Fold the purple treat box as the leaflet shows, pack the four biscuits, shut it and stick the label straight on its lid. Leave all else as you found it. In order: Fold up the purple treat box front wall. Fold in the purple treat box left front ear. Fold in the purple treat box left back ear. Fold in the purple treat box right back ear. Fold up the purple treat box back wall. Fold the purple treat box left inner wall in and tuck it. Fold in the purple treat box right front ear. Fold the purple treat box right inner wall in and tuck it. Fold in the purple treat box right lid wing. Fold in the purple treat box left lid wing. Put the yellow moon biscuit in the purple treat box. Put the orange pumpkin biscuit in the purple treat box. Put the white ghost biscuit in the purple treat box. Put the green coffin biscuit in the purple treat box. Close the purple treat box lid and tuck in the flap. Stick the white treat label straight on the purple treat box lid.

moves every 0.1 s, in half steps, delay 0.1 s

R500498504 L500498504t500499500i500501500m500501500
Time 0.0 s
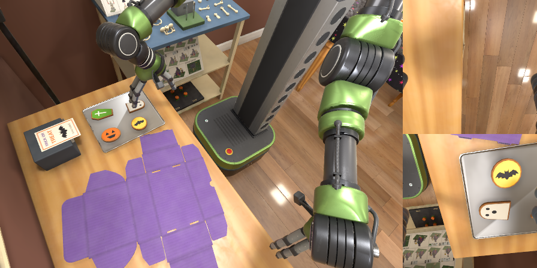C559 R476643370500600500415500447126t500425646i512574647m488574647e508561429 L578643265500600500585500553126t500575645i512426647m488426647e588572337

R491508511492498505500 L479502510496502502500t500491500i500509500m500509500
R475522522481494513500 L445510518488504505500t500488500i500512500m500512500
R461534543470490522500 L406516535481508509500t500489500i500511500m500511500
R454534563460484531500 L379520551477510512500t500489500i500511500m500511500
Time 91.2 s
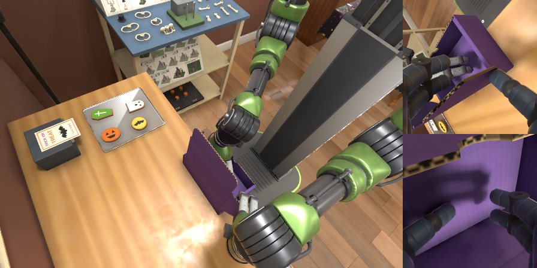C559 R531670310503586449548454425036t500476644i512529647m488529646e571597403 L542641279517577561479564426041t500530646i512472647m488472647e609592302

Rt500475503 L489504575502426504500
Rt500475503 L463500569501428508500t500497499
Rt500475503 L438498561499430514500
Rt500474503 L427498543497438518500
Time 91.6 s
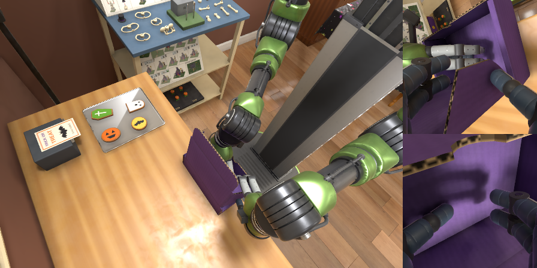C559 R532670309503586449548454425038t500474645i512529647m488529646e571597402 L541642291490577563510564423041t500530646i512472647m488472647e620596309

L428500527497446518500
Rt500473502 L445500512497462514500
L464502505499478510500
Rt500473502 L492500501500496502500
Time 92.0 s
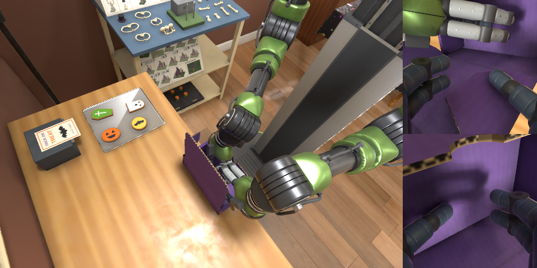C559 R532669309503586449548454425038t500473645i512529647m488529646e571597402 L529641296463576553528564428040t500529645i512472647m488472647e624597312

Rt500472502 L516500499502512496500t500498500
L541500491503530490500
Rt500471502 L563502477505548484500
L575500459505560482500
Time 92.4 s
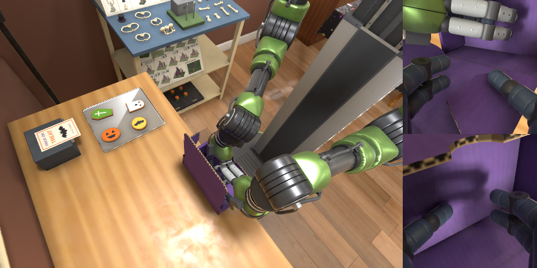C559 R532669309503586449548454425038t500473645i512529647m488529646e571597402 L531641296465576555526564428039t500528645i512472647m488472647e624597312

L576498440501562482500t500501501
Rt500470501 L581492430495546486500
L595484431485520489500t500501500
L598476443479498493500t500501500
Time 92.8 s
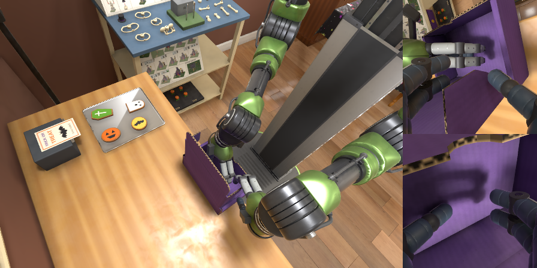C559 R532669309503586449548454425039t500473645i512529647m488529646e571597402 L544641288492577563508563423039t500528646i512472647m488472647e621596309

Rt500469501 L589476462480486495500
L563482477484484497500
hold
hold
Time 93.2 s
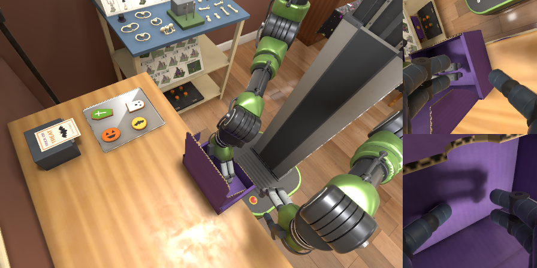C559 R532669309503586449548454425040t500472645i512529647m488529646e571597402 L559638279492584554512555417040t500529646i512472647m488472647e630597313

R497522510500500498500 L500500500
Rt500469500
hold
hold
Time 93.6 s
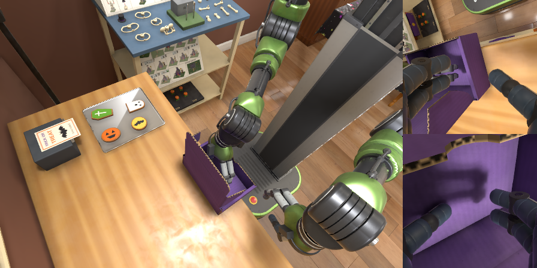C559 R532669309503586449547453425040t500472645i512529647m488529646e571597402 L561637279491585552514553416040t500529646i512472647m488472647e631597314

hold
R497522510 L494500502
L492500503
L492500503
hold
